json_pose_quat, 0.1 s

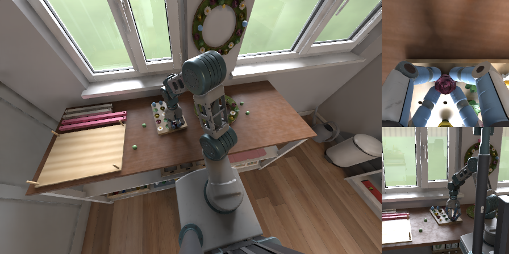R 509 144 821, 0 0 -100, 61 79 0, 28, tips 0 -23 157, 23 0 157, 0 24 157, -25 0 157. Base. Camera 10 148 1489, 56 -12 -82, -21 -98 0
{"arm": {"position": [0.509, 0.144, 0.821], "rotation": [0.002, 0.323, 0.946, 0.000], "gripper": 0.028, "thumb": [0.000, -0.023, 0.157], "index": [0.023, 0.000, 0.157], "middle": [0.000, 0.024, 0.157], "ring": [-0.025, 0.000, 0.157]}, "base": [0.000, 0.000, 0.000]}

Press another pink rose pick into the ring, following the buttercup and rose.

{"arm": {"gripper": 0.012, "thumb": [0.000, -0.006, 0.149], "index": [-0.002, 0.000, 0.144], "middle": [0.000, -0.001, 0.144], "ring": [-0.002, 0.000, 0.145]}}
